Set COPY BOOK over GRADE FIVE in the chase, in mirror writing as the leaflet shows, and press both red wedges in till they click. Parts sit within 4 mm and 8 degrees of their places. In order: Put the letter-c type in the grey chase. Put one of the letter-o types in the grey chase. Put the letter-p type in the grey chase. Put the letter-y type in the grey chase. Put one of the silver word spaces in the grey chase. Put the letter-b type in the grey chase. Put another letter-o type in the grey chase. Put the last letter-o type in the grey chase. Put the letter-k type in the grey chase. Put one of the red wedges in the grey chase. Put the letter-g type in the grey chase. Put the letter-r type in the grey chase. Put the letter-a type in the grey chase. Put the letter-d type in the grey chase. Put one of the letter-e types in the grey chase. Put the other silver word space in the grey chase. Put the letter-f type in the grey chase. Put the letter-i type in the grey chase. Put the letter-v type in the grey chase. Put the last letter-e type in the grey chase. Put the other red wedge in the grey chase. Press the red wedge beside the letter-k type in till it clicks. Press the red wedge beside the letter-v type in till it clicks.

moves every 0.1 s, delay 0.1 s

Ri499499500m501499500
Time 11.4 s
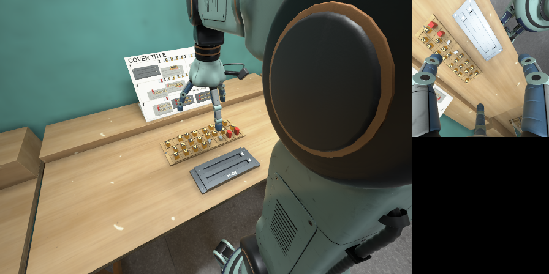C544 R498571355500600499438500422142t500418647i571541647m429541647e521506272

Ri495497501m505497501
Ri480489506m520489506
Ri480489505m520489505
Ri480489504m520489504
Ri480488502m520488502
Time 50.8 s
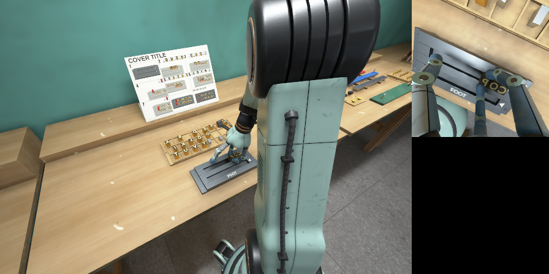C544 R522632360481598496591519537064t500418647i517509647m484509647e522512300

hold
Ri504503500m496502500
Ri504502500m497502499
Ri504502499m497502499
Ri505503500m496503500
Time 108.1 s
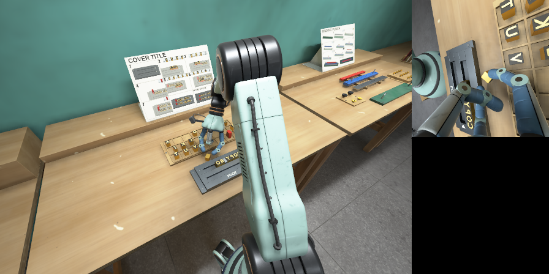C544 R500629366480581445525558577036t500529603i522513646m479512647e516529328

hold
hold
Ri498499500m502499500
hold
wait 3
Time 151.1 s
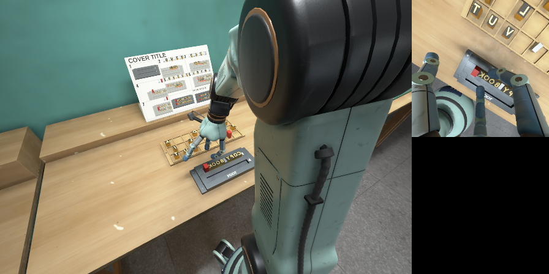C544 R500615355482598493585519548076t500413645i522512647m479512647e518508286

R517488547499506499500
R518493548499506500500
R518496547500506500500
R518499548501506500500
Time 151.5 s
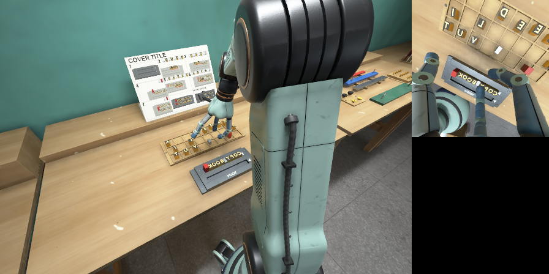C544 R507610375482598493589520540076t500413645i522512647m479512647e519512300

R517502548500506500500
R517506548500506499500
R517510547500506499500
R515515546501506500500
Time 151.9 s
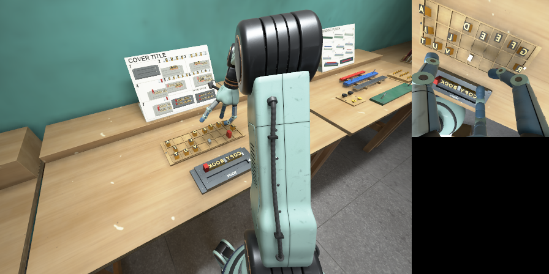C544 R515610396482598493593519532076t500413645i522512647m479512647e522521318

R514520544501506500500
R511526538501505500500
R508531530501504500500
R504528518501503500500
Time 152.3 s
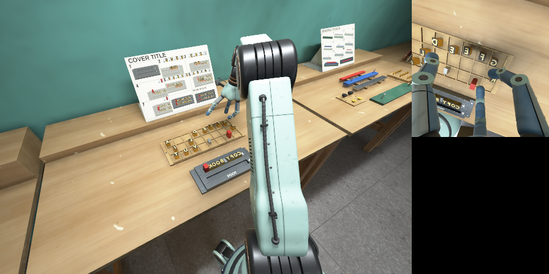C544 R521619415482598495595519524076t500413645i522512647m479512647e526533335

R500521508501502500500
R498512502
R498506500
hold
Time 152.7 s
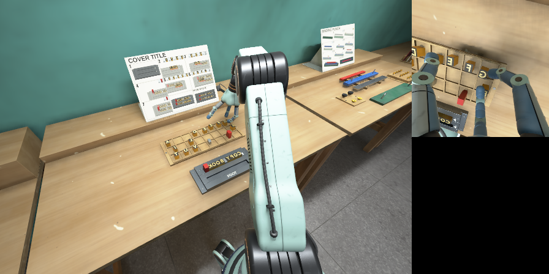C544 R522628420481598496596519521076t500413645i522512647m479512647e527539340

hold
hold
R500500500500496500500
R500500501500492500500
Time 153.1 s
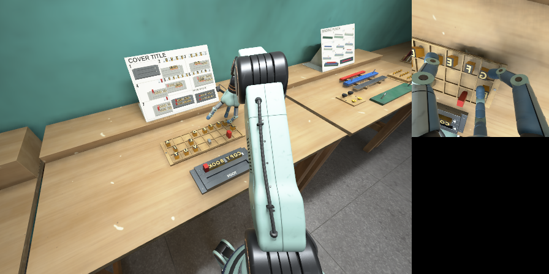C544 R521628420481598496596519522076t500413645i522512647m479512647e527539340

R499501501500489500500
R499501501500487500500
R499501501500486500500
R500501501500486500500
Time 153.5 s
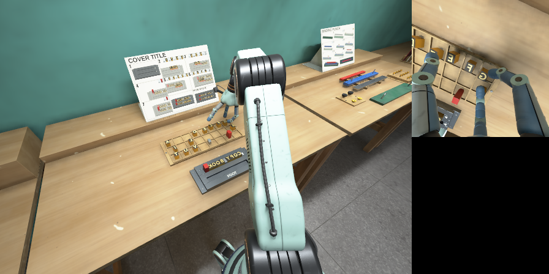C544 R521629420482598492589519540076t500413645i522512647m479512647e527542342

R500501501500487500500
R500502500500490500500
R499505499500494500500
R497507498
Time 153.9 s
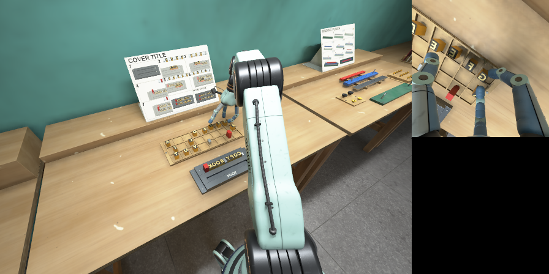C544 R521629420484598490583519553076t500413645i522512647m479512647e526543343

R497509498
R497508498
R497506498
R498504499
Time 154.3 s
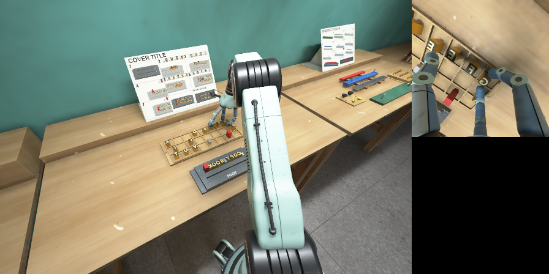C544 R520633419484598490582519553076t500413645i522512647m479512647e526544343

hold
hold
Ri496498501
Rm504498501
hold
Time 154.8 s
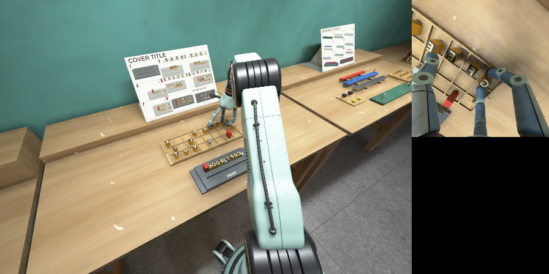C544 R519633419484598490582519553074t500413645i520511647m479512647e525544343

Ri495497499
Ri496498499
hold
Ri495498499m502499500
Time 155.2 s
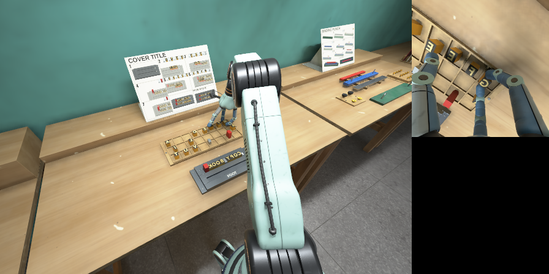C544 R519634419484598490582519553069t500413645i517509647m482510648e525544343

Ri494498498
Ri493497497
Ri493498497
Ri493499497
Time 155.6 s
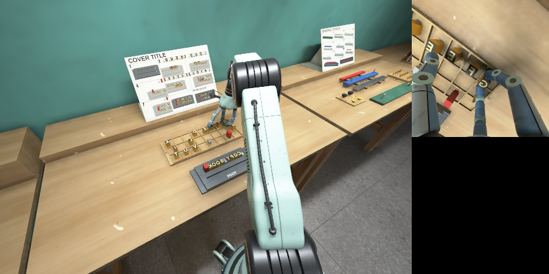C544 R519633419484598490582519553068t500413645i514508646m480510649e525544343

hold
R500499499
R500492498
R501484495
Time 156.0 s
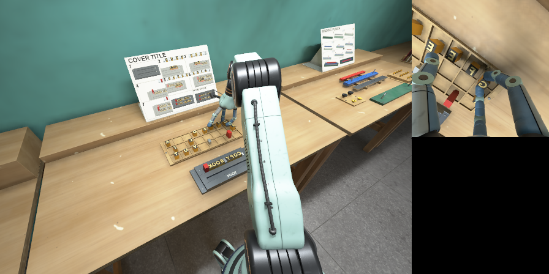C544 R519632419484598490582519553068t500413645i513508646m479510649e525543343

R505478483501500501500
R508476469502500501500
R511479459503500501500
R512485453503499501500
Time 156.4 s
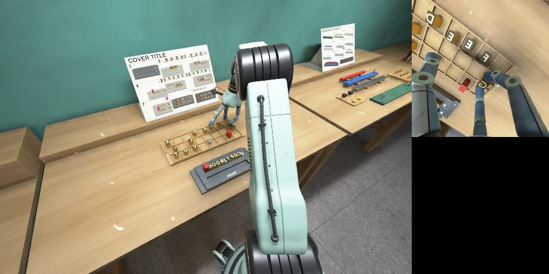C544 R522624410483598492582519554068t500413645i513508646m479510649e526534335

R512490451502499502500
R513493451502499502500
R513496451502499501500
R513498451502499501500
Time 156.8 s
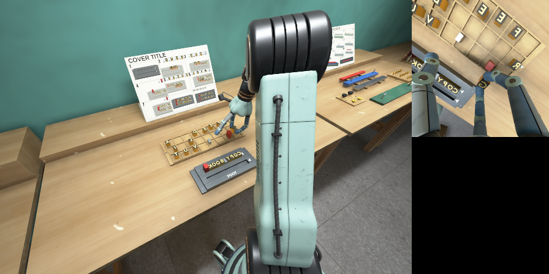C544 R527620388480598497581519556068t500413645i513507646m479510649e526520317

R512500451503499501500
R512502451502500501500
R512505452502500501500
R511507458501499501500
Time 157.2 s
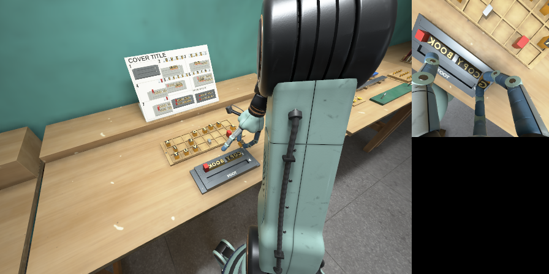C544 R532620367478598501580518557068t500413645i513507646m479510649e524511300

R508509470501499501500
R505509483
R503507492
R501505498
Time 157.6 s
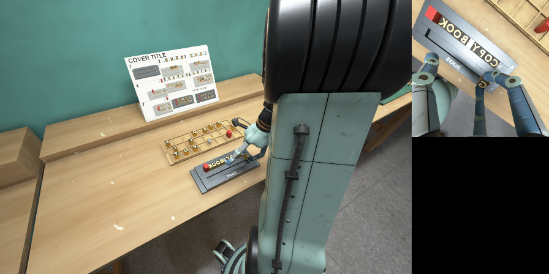C544 R535624356476597503579518558068t500413645i513507646m479510649e524509291

R500502500
hold
hold
R499507502498503498500
R499513503496505497500
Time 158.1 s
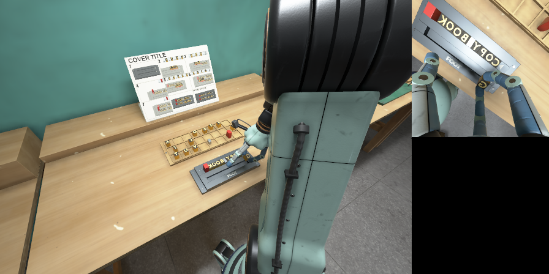C544 R535625356477597503579518558068t500413645i513507646m479510649e524509292

R499512502
R500507501
R500504499
R500503499
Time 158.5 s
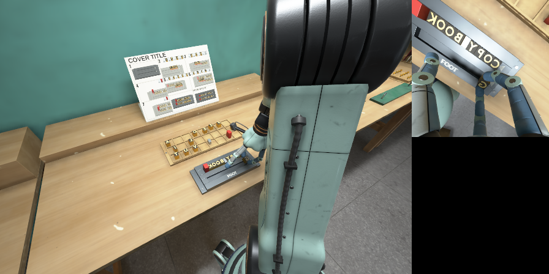C544 R535630356479598500582517554068t500413645i513507646m479510649e524510296

R501502498
R502501498499500499500
R501501500495500497500
R499503503491500495500
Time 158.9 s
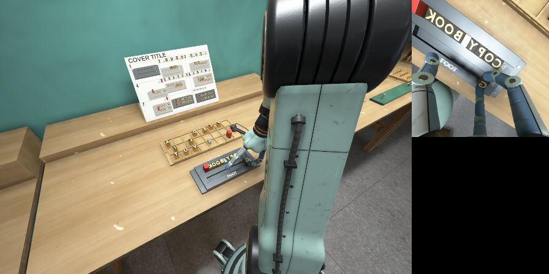C544 R536631356480598499583517554068t500413645i513507646m479510649e524511297

R498505505488500494500
R498505505488500493500
R499504504492500496500
R500503502i503502501
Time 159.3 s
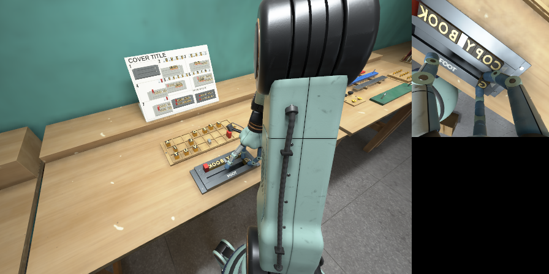C544 R535632357489598483584518551067t500413645i512507645m478510649e524513305

Ri508504503
R500503500
Ri508505503
Ri508506503
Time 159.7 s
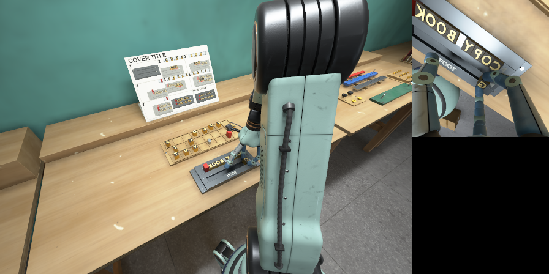C544 R536632357489598482584519551067t500413645i512506645m479510649e524514306

Ri504502499m498505499
Rm499506499
Rm500508499
Ri504502499m500508499
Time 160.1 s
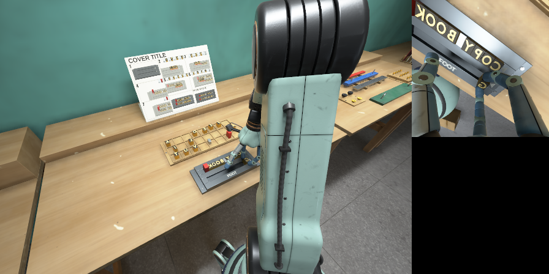C544 R536632357489598482584519551068t500413645i512506643m478511648e525514306

R500502501500500500500m500507499
Ri505502500
Ri508504503m501500498
Rm503495498
